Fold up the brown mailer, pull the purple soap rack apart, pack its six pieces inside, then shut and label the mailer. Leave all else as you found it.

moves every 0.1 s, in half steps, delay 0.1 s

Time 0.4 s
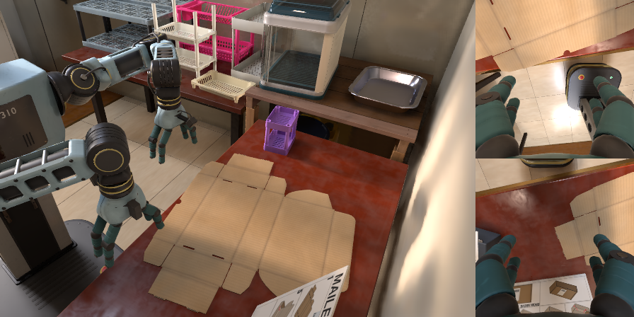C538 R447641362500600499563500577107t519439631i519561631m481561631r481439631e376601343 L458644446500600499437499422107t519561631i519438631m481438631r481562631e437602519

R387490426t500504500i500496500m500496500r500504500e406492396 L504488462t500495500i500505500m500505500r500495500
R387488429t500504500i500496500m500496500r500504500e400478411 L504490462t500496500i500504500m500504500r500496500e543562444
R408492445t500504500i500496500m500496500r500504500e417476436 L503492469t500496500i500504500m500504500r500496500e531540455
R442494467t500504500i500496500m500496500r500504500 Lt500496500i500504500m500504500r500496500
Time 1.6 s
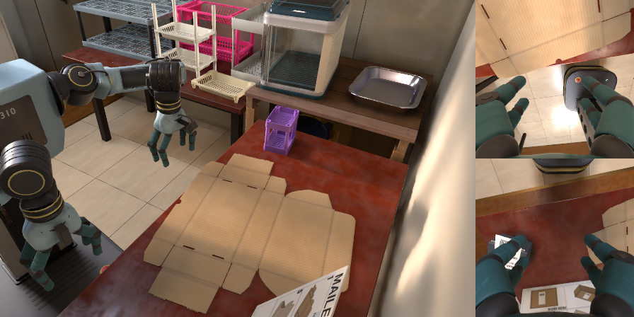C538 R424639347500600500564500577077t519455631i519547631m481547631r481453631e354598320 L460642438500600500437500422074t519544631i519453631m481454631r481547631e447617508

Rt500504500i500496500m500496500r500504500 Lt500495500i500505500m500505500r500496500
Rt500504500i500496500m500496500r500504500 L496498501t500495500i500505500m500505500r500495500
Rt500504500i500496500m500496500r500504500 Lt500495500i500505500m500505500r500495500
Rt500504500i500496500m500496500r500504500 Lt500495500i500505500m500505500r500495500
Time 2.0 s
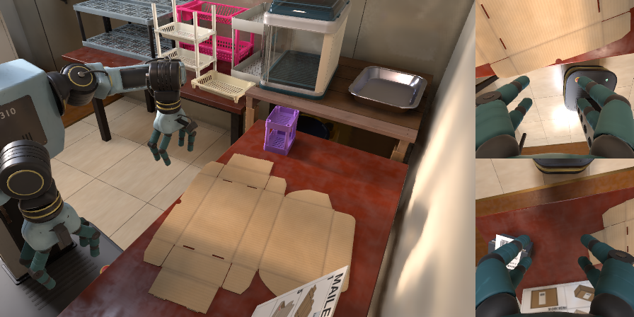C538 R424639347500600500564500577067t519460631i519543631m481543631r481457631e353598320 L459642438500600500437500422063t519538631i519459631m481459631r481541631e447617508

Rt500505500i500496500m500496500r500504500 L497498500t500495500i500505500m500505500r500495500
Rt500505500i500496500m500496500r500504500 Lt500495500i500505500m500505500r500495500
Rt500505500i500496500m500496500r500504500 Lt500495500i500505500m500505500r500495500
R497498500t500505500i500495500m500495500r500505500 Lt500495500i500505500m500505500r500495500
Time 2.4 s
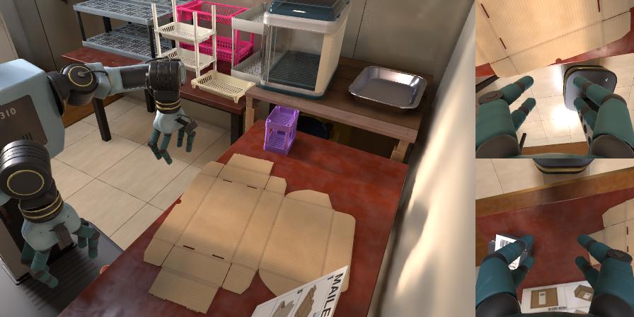C538 R424639347500600500564500577058t519465631i519539631m481539631r481461631e353598320 L459642438500600500437500422053t519532631i519464631m481464631r481537631e447617508

R497488500t500505500i500495500m500495500r500505500e500490500 L497488500t500495500i500505500m500505500r500495500e503492497
R497472500t500505500i500495500m500495500r500505500e500474500 L497472500t500495500i500505500m500505500r500495500e501478496
R497454500t500505500i500495500m500495500r500505500e500456500 L499452499t500495500i500505500m500505500r500495500e501460496
R497440500t500506500i500495500m500495500r500505500e501444501 L497438500t500495500i500505500m500505500r500495500e503448494
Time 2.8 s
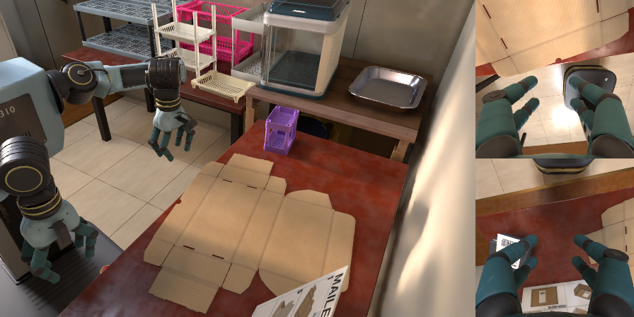C538 R424636347500600500564500577047t519471631i519533631m481533631r481467631e353597320 L459640438500600500437500422041t519526631i519469631m481469631r481531631e447615508

R497434500t500506500i500495500m500495500r500505500e501440501 L497432500t500494500i500505500m500505500r500494500e504446493
R499436499t500506500i500494500m500494500r500506500e501442501 L497436500t500494500i500505500m500506500r500494500e503446494
R499446499t500506500i500494500m500494500r500506500e500446500 L500446500t500494500i500506500m500506500r500494500e500444500
R497464500t500506500i500494500m500494500r500506500e500460500 L499466499t500494500i500506500m500506500r500494500e497454503
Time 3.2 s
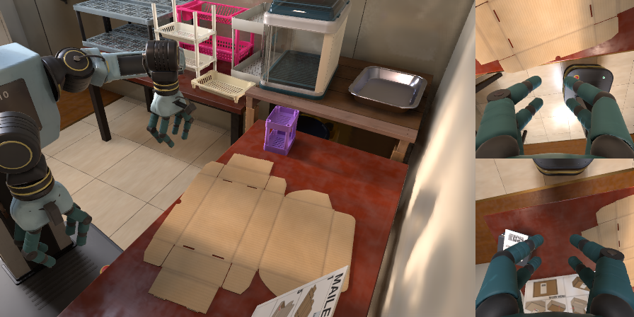C538 R424625347500600500564500577034t519478631i519527632m481527632r481473632e353587320 L459629438500600500437500422028t519519631i519475631m481475631r481525631e447606507

Rt500506500i500494500m500494500r500506500 Lt500494500i500506500m500506500r500494500
Rt500506500i500494500m500494500r500506500 Lt500494500i500506500m500506500r500494500
Rt500506500i500494500m500494500r500506500 Lt500494500i500506500m500506500r500494500
Rt500506500i500494500m500494500r500506500 Lt500494500i500506500m500506500r500494500
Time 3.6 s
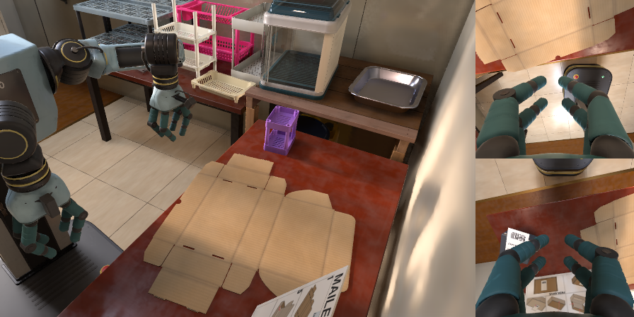C538 R424622347500600500564500577019t519486631i519520632m481520632r481480632e353582320 L460626438500600500437500422014t519512631i519482631m481482631r481518631e447600508

Rt500506500i500494500m500494500r500506500 Lt500494500i500506500m500506500r500494500
Rt500506500i500494500m500494500r500506500 Lt500495500i500506500m500506500r500494500
Rt500506500i500494500m500494500r500506500 Li500506500m500506500r500494500
R499500499i500494500m500494500r500506500 Li500506500m500506500r500494500 B500501501
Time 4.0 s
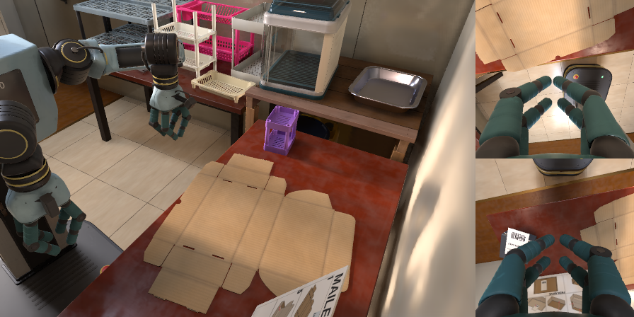C538 R424622347500600500564500577004t519493632i519514632m481514632r481486632e353582320 L460626438500600500437500422000t519505631i519489631m481489631r481511631e447600508

Ri500494500m500494500r500506500 Li500506500m500506500r500494500 B501509510
Ri500494499m500494499r500506499 Lt500496498i500507497m500506497r500494497 B503522526
Rt500504498i500493497m500493497r500507497 Li500508497m500506497r500493497 B505537543
Rt500505497i500491496m500493497r500507497 Lt500497498i500504497m500503498r500497498 B505549557
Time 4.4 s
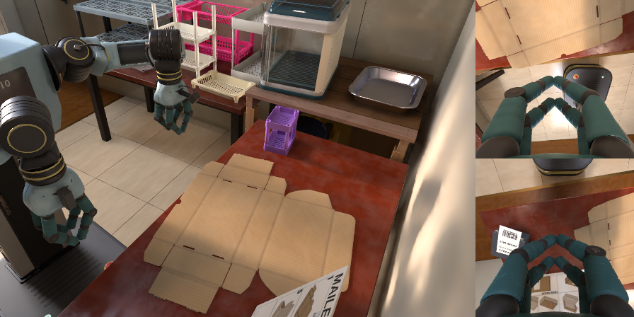C538 R431622354500600500560500580000t519495632i519509632m481507631r481493631e360582323 L462625447500600500441500420000t519504632i519492632m481494631r481506631e447600514

R503498508t500503498i500494497m500496498r500504498 L503502508t500496498i500506497m500505498r500495498 B506557565
Rt500503498r500504498 B506560568
Lt500497499i500506498m500505498 B505557565
Li500505498 B504550558
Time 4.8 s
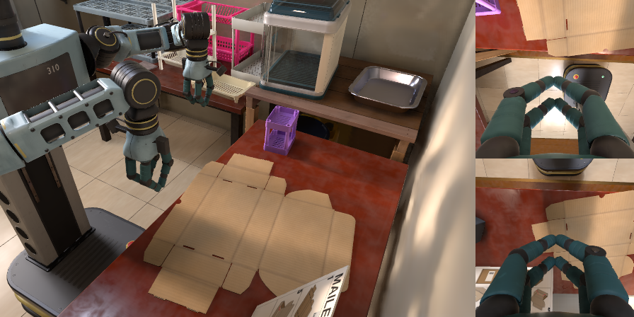C538 R461622390500600500544500590000t519496631i519508631m481506631r481494631e394582345 L475626487500600500456499410000t519504631i519492631m481494631r481506631e447600547

Ri500495498 Lr500496498 B504538545
Rt500503499 Lt500497498 B503524528
Lm500504498
Ri500496498
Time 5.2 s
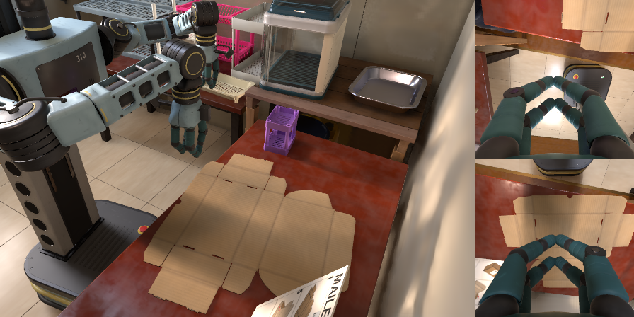C538 R475622415500600499534501594000t519495631i519508631m481506631r481494631e417582364 L478626513500600499467499406000t519504631i519492631m481494631r481506631e442600572

Rr500503498
Rt500502498 Lt500498499
hold
Rt500502499 Li500504498
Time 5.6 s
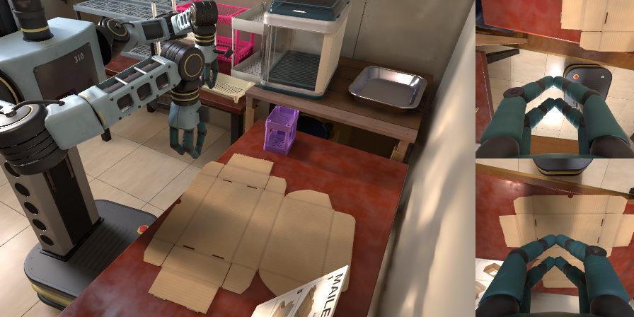C538 R474622414500600500534500594000t519495630i519508631m481506631r481493630e417582365 L477626512500600500467500406000t519505631i519492631m481494631r481506631e442600573

hold
hold
R497500500
R499502507504496499500
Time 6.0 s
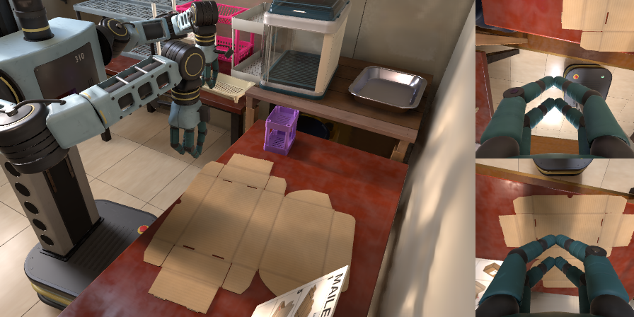C538 R474622414500600500534500594000t519495631i519508631m481506631r481493630e417582365 L477626512500600500467500406000t519505631i519492631m481494631r481506631e442600573

R499504521514488500500
R497508540528478497500e494506491
R498508564545466494500e496512490 Lr500497498
R497504585559458489500e489516483
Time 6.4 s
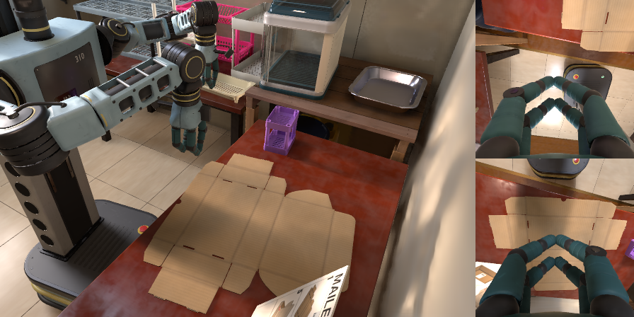C538 R475623418500600509526491596000t519495631i519508631m481506631r481493630e417583365 L477626512500600500467500406000t519505631i519492631m481494631r481506631e442600573

R500492605575452482500e487522482 Lm500503498
R502472616589452471500e483530474 Lt500498499
R510446620602456458500e480532472 Le503502497
R521416612609468445500t500502499e473534467
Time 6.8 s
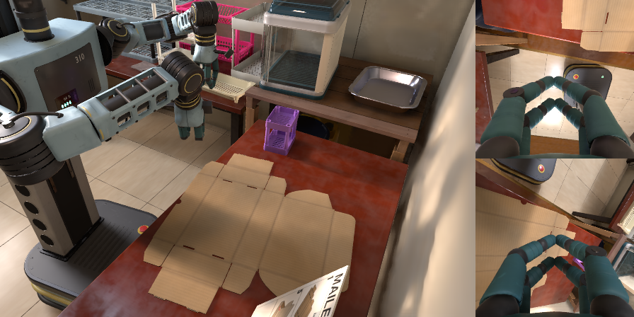C538 R475622437502587550497450587000t519495631i519508631m481506631r481493630e415586362 L477626512500600499467499406000t519505631i519492631m481494630r481507630e442601573

R539394588611486432500e470540467 Le504506496
R565376551606510425500e470544467
R589372502598538423500i500497499e468544467
R610388447581566425500i500497499e459548465 Li500503498
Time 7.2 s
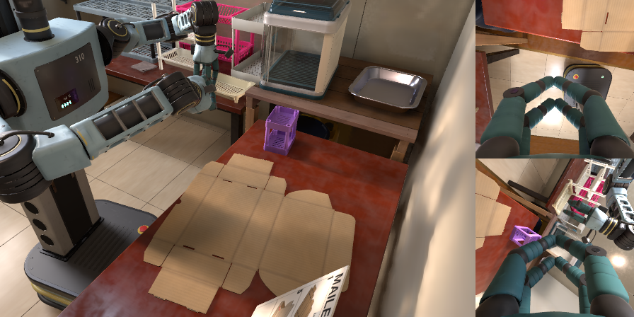C538 R483603452521538590465417543000t519495631i519508631m481506631r481493630e411591357 L477626512500600499467499406000t519505631i519492631m481494630r481507630e442601573

R623420392558590434500e458544466
R626466343531610449500i500497498
R612518307500620469500e452542469
R584566290472620491500e451538470
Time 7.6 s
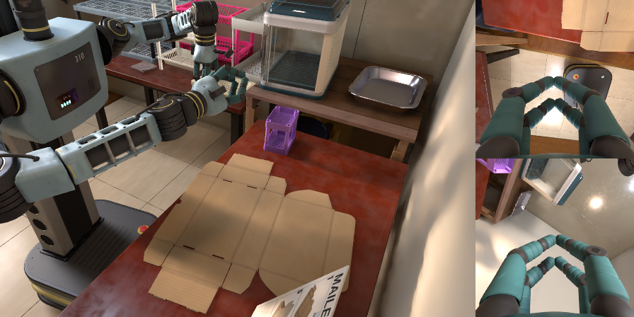C538 R504590435569495572453420538000t519495631i519508631m481506631r481493630e405597352 L477626512500600500467500406000t519505631i519492630m481494630r481507630e442600573

R547612287448610515500e455528474
R506650299433594541500e458522477
R469666319426576559500e460516480
R434670346428556575500e463512483
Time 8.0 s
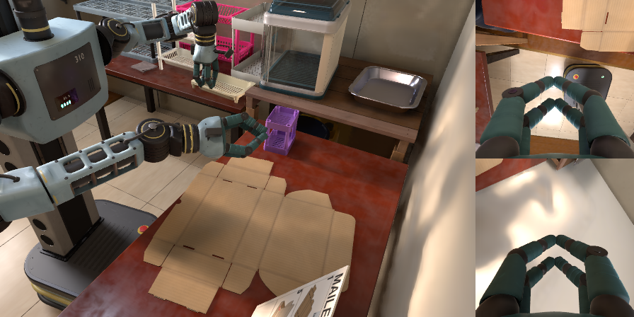C538 R513608399597514519494436576000t519495631i519508630m481506631r481493630e397602347 L477626512500600500467500406000t519505631i519492630m481494630r481507630e442600573

R410660375432536582500e468514487
R397642402440520582500e473510490
R397618428452508576500e479508493
R407592446463502568500i500496499e487504496
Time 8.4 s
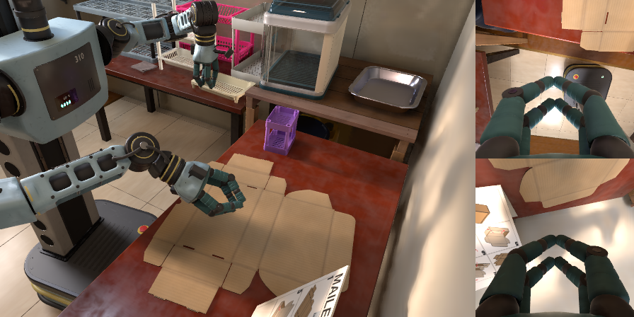C538 R499635378583555486532475592000t519495631i519508630m481506631r481493630e390604344 L477626512500600500467500406000t519505631i519492630m481494630r481507630e442600573

R425566464474498554500e492502497
R448540479483498537500e496502499
R470520490
hold
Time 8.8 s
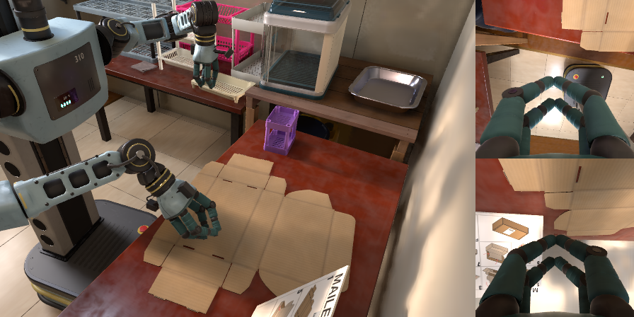C538 R487646372564573477534499594000t519495631i519508631m481506631r481493630e387605343 L477626512500600500467500406000t519505631i519492630m481494630r481507630e442600573

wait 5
R499500501
hold
hold
hold
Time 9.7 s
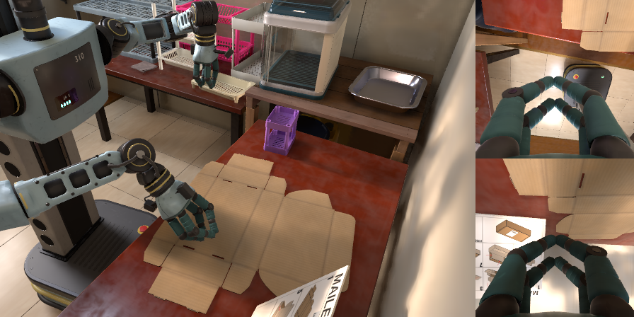C538 R486647372563574477535500594000t519495631i519508631m481506631r481493630e387605343 L477626512500600500467500406000t519505631i519492630m481494630r481507630e442600573

hold
L499500496497500500500
L499504484493502501500
L497510463482504504500
R500498500 L496514439470508507500e507506493
L495514415458508508500e506508494
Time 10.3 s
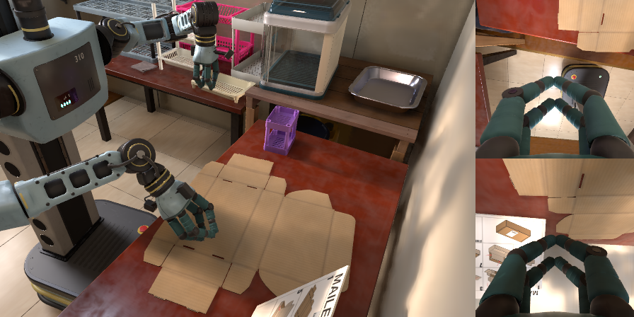C538 R486647372563574477535500594000t519495631i519508631m481506631r481493630e387605343 L477627509499600496466496406000t519505631i519492630m481493630r481507630e442601573

L492512392443508511500e506506494
L492504373432506514500e507510493
L493492357421502517500e507512493
Rm500497499 L498476347412494520500e507512493
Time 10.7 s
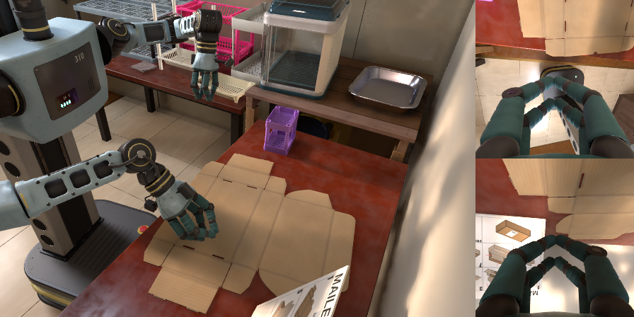C538 R486647372563574477535500594000t519495631i519508631m481506631r481493630e388605343 L476629489490593464463463415000t519505631i519492630m481493630r481507630e444603571

L506458344405486521500e507516490
L523440350401474522500e507516490
L544428363400460527500e506518492
R497500500 L573420383399446532500e509518489
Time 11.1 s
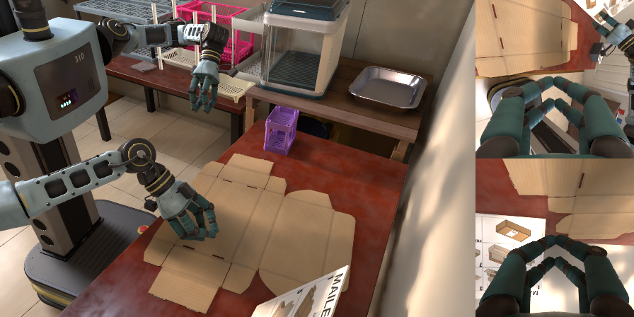C538 R486646372563574477535500594000t519495631i519508631m481506631r481493630e388605343 L477623465485566427473426439000t519505631i519492630m481493630r481507630e446605569

L599414410402432541500e510522484
Ri500497498 L626416440406420553500e513520482
L646428468412410573500e517518477
L660452496419406592500e523512475
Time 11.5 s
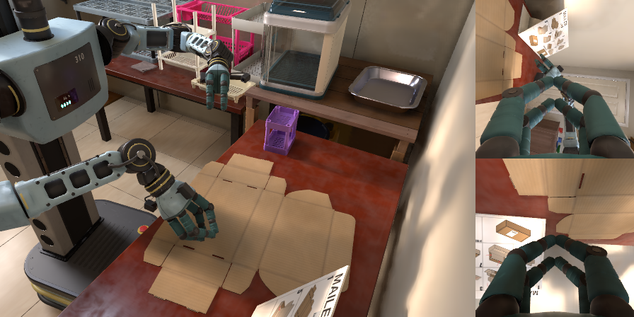C538 R486647372563574477535500594000t519495631i519508631m481506631r481493630e387605343 L492608447506516401507401485000t519505631i519492630m481493630r481507630e448609566

L661488517428404611500e530506468
L647530532436406623500e533502465
L620576539449410630500e535498459
Rr500504499 L583614541461416629500e535492459
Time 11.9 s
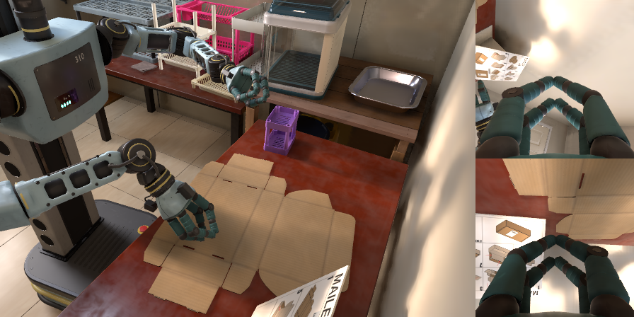C538 R486647372563574477535500594000t519495631i519508630m481506631r481493630e387605343 L520603448555493417553427542000t519505631i519492630m481493630r481507630e452610561

L544634541476424623500e534486461
L508640540488432610500e531484463
Rm500497498 L479632538500440599500e528486463
L460616539508448585500e526484466
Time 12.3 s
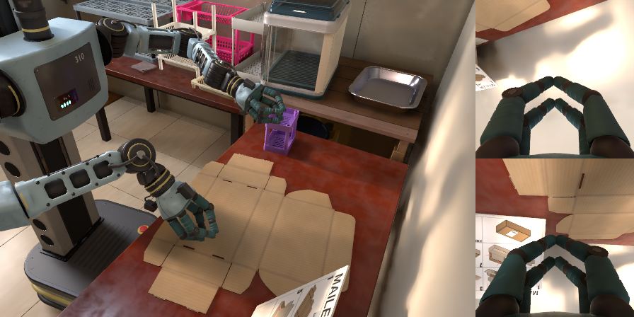C538 R486647372563574477535500594000t519495631i519508630m481506631r481493631e387605343 L531624456579530447560481578000t519505631i519492630m481493630r481507630e458608556

L450596535512456572500e523484469
L450574532514466557500e517486477
Ri500496499 L457552525514476542500e514488480
L470532518510486527500i500504499
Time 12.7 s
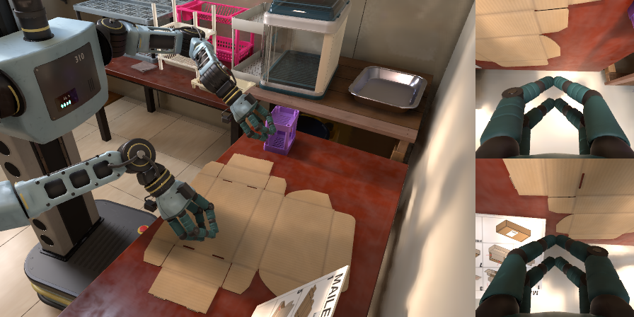C538 R486647372563574477535500594000t519495631i519508630m481507630r481494631e387605343 L524642462570565469541499591000t519505631i519492630m481493630r481507630e461606551

L483514508506492514500
hold
hold
Li500504498
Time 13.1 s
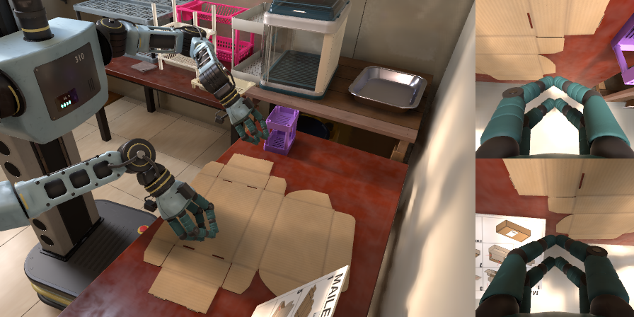C538 R486647372563574477535500594000t519495631i519508630m481507630r481494631e387605343 L521647464563574477535500594000t519505631i519492631m481493630r481507630e462605550

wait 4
L499498501
hold
L500498503
hold
hold
hold
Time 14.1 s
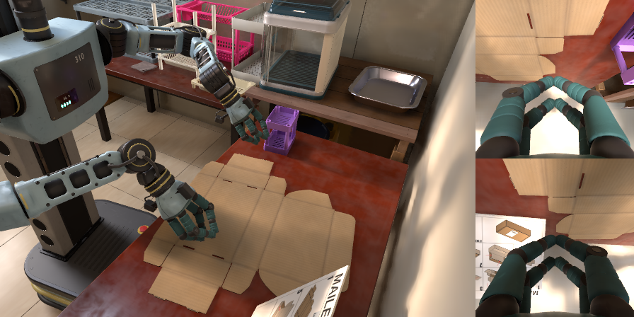C538 R486647372563574477535500594000t519495631i519508630m481507630r481494631e387605343 L521647465563574477535500594000t519505631i519492630m481493630r481507630e462605550

R514530475 L525530511
R530560451 L554562523
R543586429 L576588534
R545592424500498500500 L583592538
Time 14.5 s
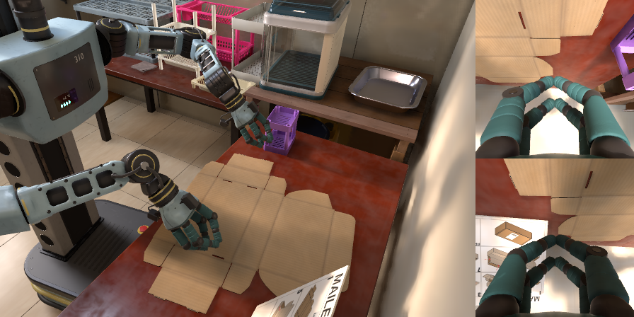C538 R489652367563574477535500594000t519495631i519508630m481507630r481494631e388606343 L526652467563574477535500594000t519505631i519492630m481493630r481507630e462606550

R544592422 L582592540500498500500t500499499i500503499
R541590428 L575590536
R530582448 L555582524
R518574473 L532574513
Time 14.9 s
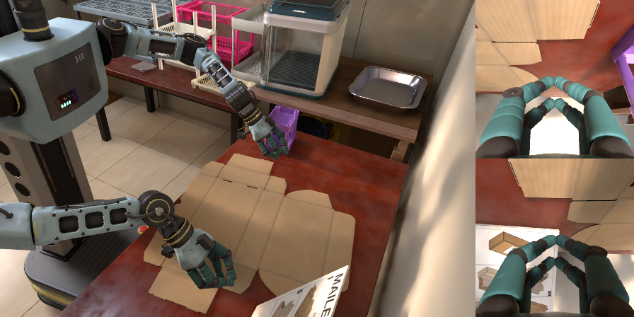C538 R497668354562575478534500594000t519495631i519508630m481507630r481494631e390611345 L540668472562575478534500594000t519505630i519492630m481493630r481507630e462611547

R509566489 L514566503
R503560497 L504560499
R489542503 L489542503
R473522510e486502494 L473522510
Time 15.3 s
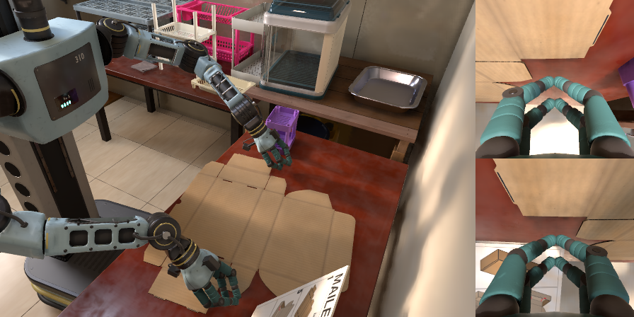C538 R499680352563575478534500594000t519495631i519508630m481507630r481494631e393616348 L543680473563575478534500594000t519505630i519492630m481493630r481507630e462616543

R456504515 L456506515
R446502520t500507497i500489495m500489495r500511495 L446504520t500487493i500520489m500520489r500480489
R442502521t500519488i500472482m500473482r500527482 L442504521t500476485i500534475m500534475r500466475
R439502521t500528479i500460466m500461467r500539466 L441502522t500471479i500540465m500540465r500460465
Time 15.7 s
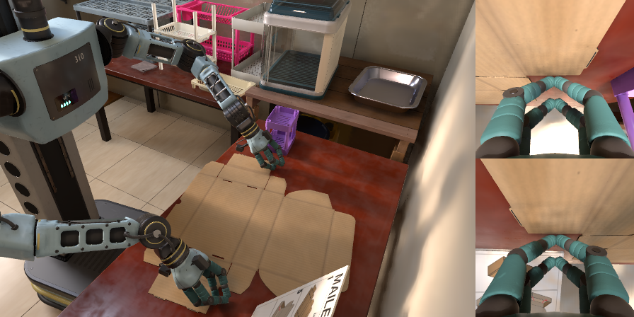C538 R493681355563574477534500594000t518496630i519507630m481506630r481495630e389616347 L536681475563574477534500594000t518504630i519494630m481495630r481505630e460617547

R439502521t500528479i500460465m500461465r500539465 L436502524e479488541
R441502520m500461466 L441502522
R458502514i500460465 L456502515
Rt500527480i500459465 Li500540465
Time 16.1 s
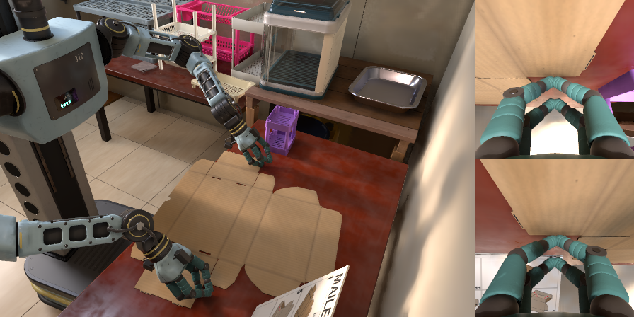C538 R483681358563574477534500594000t518498629i519507630m481504629r481495630e382615344 L526681479563574477534500594000t518503629i519494630m481496630r481505630e456615554

R492502503 Lt500472480
hold
hold
R501456499 L503456500
R507414499503500500500t500527481i500460466m500462467r500538466 L503416497497498500500t500472481i500540466m500539466r500461466
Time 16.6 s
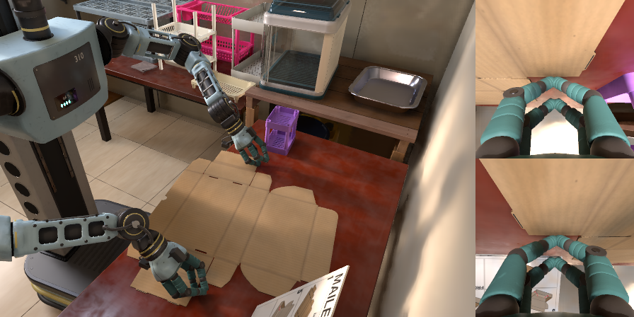C538 R481681359563574477534500594000t518498629i519507630m481504629r481495630e380615343 L525681480563574478534500594000t518503629i519494630m481496630r481505630e455614556

R506400509514504497500t500515490i500472480m500474481r500526480 L486408491489490497500t500482488i500530478m500529478r500471478
R496422521528508497500t500489501i500502498m500504498r500496498 L460436489477480497500t500502498i500506495m500505495r500495495
R490448532540510494500t500470502i500525501m500527501r500473501 L439466484470472496500t500517502i500487501m500485501r500515501
R489460537545512494500t500472502i500529502m500530502r500471502 L429480483465470496500t500518502i500484502m500483502r500517502
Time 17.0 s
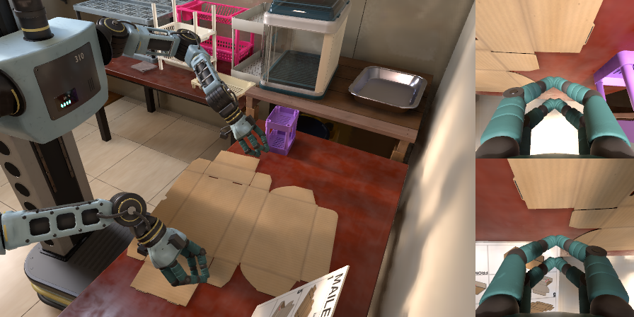C538 R482668360563575481536493593000t518495629i519506629m481505629r481494629e378610341 L523669479565573477529505595000t518505629i519494629m481495629r481505629e454611558

R487464538547512496500t500479501r500476502 L427484483463470494500
R487464538548512497500 L427486483460470494500m500492501
R486464540548512500500 L427486483460470494500r500503500
R486466540548512500500 L425488481459470496500
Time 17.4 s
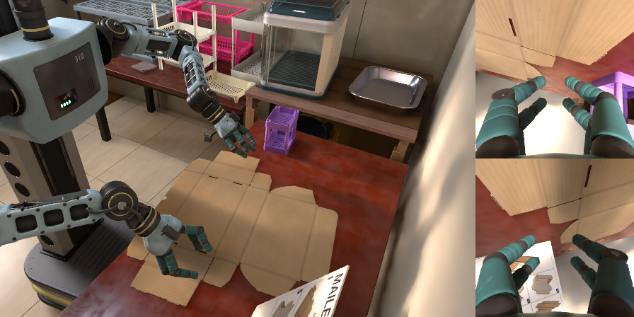C538 R480661367564576499542465584053t518465631i519534631m481534631r481466631e373608340 L510665475572565474511527596027t518522631i519479631m481479631r481521631e450614562

R487464541548512500500 L425488481459472496500
R489468537545512500500 L427486483459474496500e487524499
R491476525533508502500 L427486483459474496500e490524499
R494488514 L427486483458476497500e487530493
